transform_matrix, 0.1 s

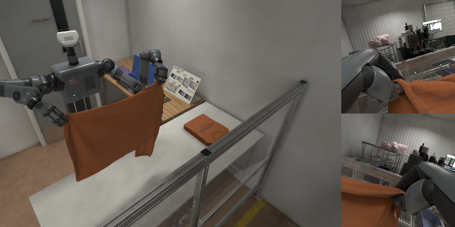R 595 -284 1519, 44 43 -79, 87 0 49, 0, tips 18 47 120, 24 58 125, 6 55 124, -13 51 121. L 595 289 1522, 43 -50 -75, -87 0 -50, 0, tips 16 -44 121, 24 -56 126, 6 -53 125, -13 -48 121. Base. Camera 1533 -473 2195, -58 54 -60, 67 74 2
right matrix: -0.211 0.871 0.444 0.595 0.904 0.001 0.427 -0.284 0.371 0.492 -0.788 1.519; gripper: 0.000; thumb: 0.018 0.047 0.120; index: 0.024 0.058 0.125; middle: 0.006 0.055 0.124; ring: -0.013 0.051 0.121
left matrix: -0.253 -0.868 0.427 0.595 -0.864 0.005 -0.503 0.289 0.435 -0.496 -0.751 1.522; gripper: 0.000; thumb: 0.016 -0.044 0.121; index: 0.024 -0.056 0.126; middle: 0.006 -0.053 0.125; ring: -0.013 -0.048 0.121
base: 0.000 0.000 0.000

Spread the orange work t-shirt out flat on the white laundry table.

right thumb: 0.021 0.069 0.108; index: 0.022 0.036 0.115; middle: 0.006 0.046 0.119
left matrix: -0.253 -0.868 0.427 0.595 -0.864 0.005 -0.503 0.290 0.434 -0.496 -0.752 1.523; thumb: 0.021 -0.069 0.108; index: 0.022 -0.033 0.115; middle: 0.006 -0.043 0.120; ring: -0.013 -0.047 0.121
